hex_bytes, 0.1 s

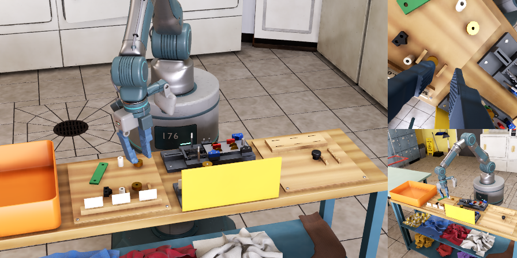R -131 821 1350, 10 99 8, 79 -13 60, 29. Base. Camera 1725, 0 48 87, 100 0 0

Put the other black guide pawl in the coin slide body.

7DC6DD8058007D79A5AD6800800800
